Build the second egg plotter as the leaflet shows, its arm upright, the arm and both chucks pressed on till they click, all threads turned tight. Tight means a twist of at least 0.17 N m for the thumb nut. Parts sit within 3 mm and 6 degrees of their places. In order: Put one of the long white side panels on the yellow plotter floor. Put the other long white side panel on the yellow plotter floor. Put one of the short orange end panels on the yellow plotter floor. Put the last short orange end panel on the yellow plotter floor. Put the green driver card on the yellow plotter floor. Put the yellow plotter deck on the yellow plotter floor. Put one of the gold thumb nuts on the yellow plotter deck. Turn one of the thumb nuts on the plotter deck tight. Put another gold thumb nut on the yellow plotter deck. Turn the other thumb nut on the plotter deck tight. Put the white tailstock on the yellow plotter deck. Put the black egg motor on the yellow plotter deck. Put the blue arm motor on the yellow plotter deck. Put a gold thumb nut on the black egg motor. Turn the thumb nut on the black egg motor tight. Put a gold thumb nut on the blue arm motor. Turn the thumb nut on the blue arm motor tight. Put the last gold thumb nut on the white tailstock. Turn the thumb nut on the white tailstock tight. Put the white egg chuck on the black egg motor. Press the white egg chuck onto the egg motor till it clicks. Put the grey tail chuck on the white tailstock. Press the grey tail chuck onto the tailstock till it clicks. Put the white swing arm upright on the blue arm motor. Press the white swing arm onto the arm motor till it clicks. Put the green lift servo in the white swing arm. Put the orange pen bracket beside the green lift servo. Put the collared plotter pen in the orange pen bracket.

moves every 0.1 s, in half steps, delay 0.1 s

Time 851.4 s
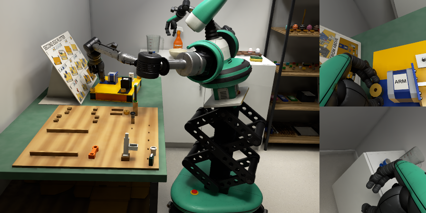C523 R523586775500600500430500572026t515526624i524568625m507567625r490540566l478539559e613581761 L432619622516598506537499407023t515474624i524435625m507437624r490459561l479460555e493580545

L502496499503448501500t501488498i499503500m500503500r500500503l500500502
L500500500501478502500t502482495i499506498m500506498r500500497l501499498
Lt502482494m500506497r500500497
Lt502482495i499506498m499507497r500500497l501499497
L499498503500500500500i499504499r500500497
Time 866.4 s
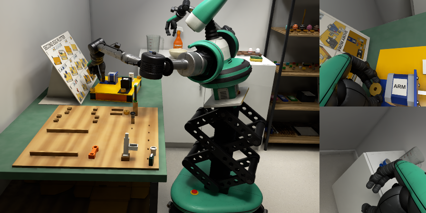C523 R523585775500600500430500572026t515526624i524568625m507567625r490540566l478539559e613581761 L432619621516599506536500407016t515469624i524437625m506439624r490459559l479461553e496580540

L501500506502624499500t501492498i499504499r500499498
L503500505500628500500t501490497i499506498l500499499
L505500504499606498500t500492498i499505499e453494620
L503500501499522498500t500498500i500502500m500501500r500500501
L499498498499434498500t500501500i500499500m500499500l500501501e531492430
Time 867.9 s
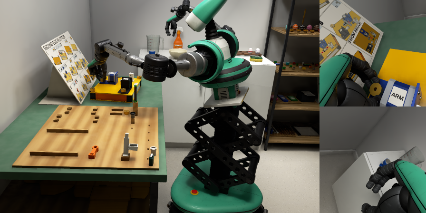C523 R523586775500600500430500572026t515526624i524568625m507567625r490540566l478539559e613580761 L432619621513598512565501424017t513470624i523437625m506438624r491460562l479460556e500581537

Lt504483495l500500498
Lt505476492i499510497m500508497r500500497l500500498
Lt505472489i498512496m499510496l500499498
L499498503500510500500t505471489i498513496m499511496r499499498l500499498e494492506
L498498505500530500500t505471488e489490513
L498498505500548500500l500499499
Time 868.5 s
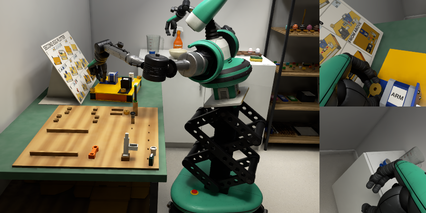C523 R523586775500600500430500572026t515526624i524568625m507567625r490540566l478539559e613580761 L432619621513598512564501423016t514469624i523438625m505439624r490459558l479459552e500580537

L498498505500554500500i498513495r500499499
L498498505500546500500
L498498505500528500500
L500498504t503471488r500499499
hold
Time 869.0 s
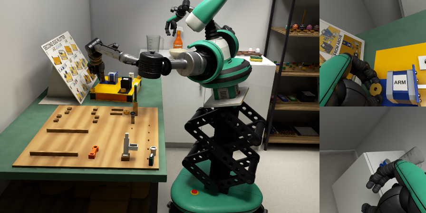C523 R523586775500600500430500572026t515526624i524568625m507567625r490540566l478539559e613581761 L432619621516598507533501406015t515470624i523438625m505440624r490458557l478458551e495580543

hold
L501498506500522500500
L502498508500544500500
L502498508500558500500t502470488m501509496
L502498508500556500500
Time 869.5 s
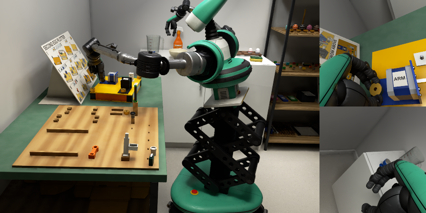C523 R523585775500600500430500572026t515526624i524568625m507567625r490540566l478539559e613581761 L432619621517598504519501402015t515470624i523438625m505440624r490458556l478458551e492580546

L504498507500538500500
hold
hold
L506496503500502500500
hold
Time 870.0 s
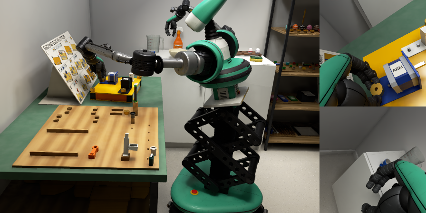C523 R523586775500600500430500572026t515526624i524568625m507567625r490540566l478539559e613581761 L432619622517599500493501400014t513469624i523438625m506441624r490458556l478458551e488580553

L506496503500514500500e493492513
L509496504500534500500
L510496506500552500500
L510496506500560500500
L509496504500550500500
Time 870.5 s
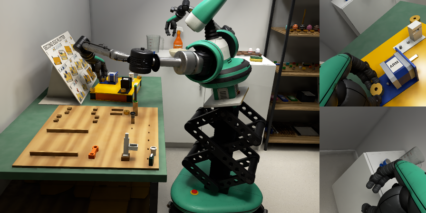C523 R523586775500600500430500572026t515526624i524568625m507567625r490540566l478539559e613581761 L432619622516599496470501405014t513469624i523438625m506441624r490458556l478458551e485579558

hold
Lt503471488m500507497
hold
hold
L510496502499516498500
L512496501499532498500
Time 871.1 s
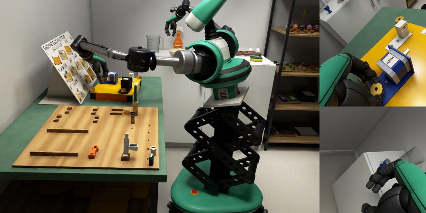C523 R523586775500600500430500572026t515526624i524568625m507567625r490540566l478539559e613581761 L432619622515599494455501411014t514469624i523438625m506441624r490458556l478458551e482580565

L514496501499540498500
L513496502500536500500e491492534
L512496501500524500500
hold
L511496499497506499500t500470488m500505498
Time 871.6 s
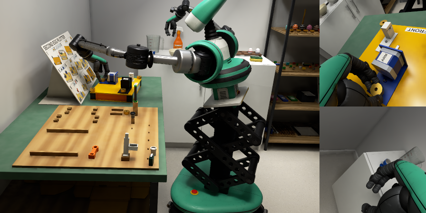C523 R523586775500600500430500572026t515526624i524568625m507567625r490540566l478539559e613581761 L432619622512599490435501424014t515470624i523438625m506442623r490458556l478458551e480579572

hold
hold
Lt500484495i500506498m500503499
Lt501500500i500500501m500501500
Lt500501500i500499500m500499500
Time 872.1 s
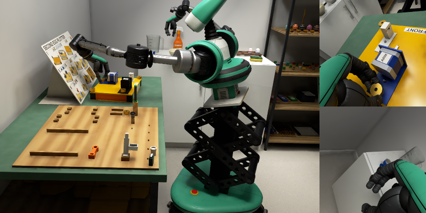C523 R523586775500600500430500572026t515526624i524568625m507567625r490540566l478539559e613581761 L432619622512599489434500425015t515470624i523438625m506442624r490458556l478458551e480579573

Lt501500500i500498500m500498500
Lt501500499i500497499m500498499
Lt502500499i500496500m500497500
Lt502501499m500496500
Lm500496500
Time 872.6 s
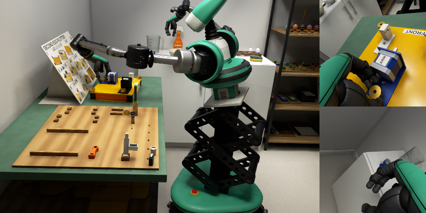C523 R523586775500600500430500572026t515526624i524568625m507567625r490540566l478539559e613581761 L433619622512599489433500426023t514475624i523435624m506438623r490458556l478458551e480579573

L502498499500478500500i500499500m500499500
L501498497500440500500
L501498493500410500500t500499500i500501500
L500498491503398501500e554500383
L501498493503394501500i500500501m500498500r500502502l500501501e558496392
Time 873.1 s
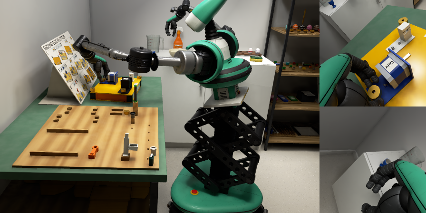C523 R523586775500600500430500572026t515526624i524568625m507567625r490540566l478539559e613581761 L433619622516598494470500405025t515476624i523434625m506437624r490458556l478458551e483580561

L500498496503394501500m500498501r500502503l500500503
L500500496500394500500
L500500496501396502500l500500502
L501498497503418501500t500496501i501503500m500503501r500500507l501503506
L502498499503458501500m500499501r500500507
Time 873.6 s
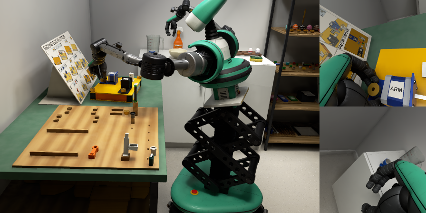C523 R523586775500600500430500572026t515526624i524568625m507567625r490540566l478539559e613581761 L433619621514599510556500417026t515475624i523434626m506433625r490460559l478459554e498580539

Lt500495500i501503500
L500500500t500498499m500503498l500500501
Lt500494498i500503499m500506498r500500499l500499499
Lt501489496i499506498m500508497r500500497l501500497
Lt501486496i499507498m500509497l501500497
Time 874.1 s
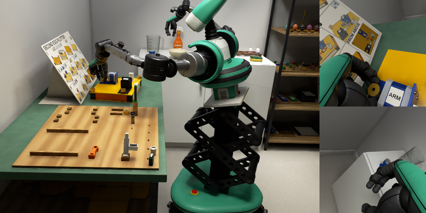C523 R523586775500600500430500572026t515526624i524568625m507567625r490540566l478539559e613581761 L433619622513598512564501423018t515469624i524438625m506434625r490460565l479461559e500580537

Lt502484495i498508497m500511496r500500497l501499497
Lt502477491i498511496m499514494r500500497l501500497
L500498500500504500500t503476491i498512496m499515494l500500498
L497498499500522500500t503475490i498513496m499516494r500500497l500500498
L494498501500540500500i498512496l500500498
L494500501500552500500r500499497l500499498e476494527
